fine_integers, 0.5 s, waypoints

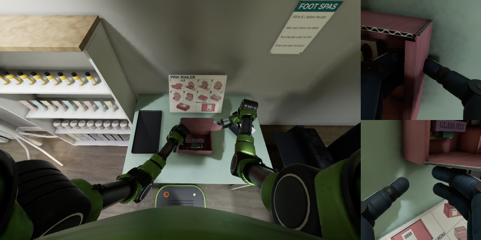R 532 -276 132, -9 66 -75, -11 74 67, 27, tips 0 -23 145, 12 21 146, -12 22 147. L 433 17 36, 1 -21 -98, 1 98 -21, 1, tips 0 9 140, 12 -10 146, -12 -10 146. Base. Head 0 60. Camera 95 1 976, 50 0 -87, 0 -100 0
53245,-27641,13206,2015,-28862,-11021,2691,0,-2262,14517,1151,2114,14600,-1152,2164,14679,43350,1701,3570,223,31169,-3269,137,0,879,13970,1151,-953,14610,-1152,-983,14614,0,0,0,13,10474

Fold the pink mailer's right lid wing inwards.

49560,-25446,12676,-658,-29371,-11724,2773,0,-2307,14538,1152,2333,14781,-1152,2174,14674,43258,1462,2022,241,31223,-3249,0,0,-1398,12889,1151,1737,13232,-1152,1657,13246,13,1,-2,15,10474
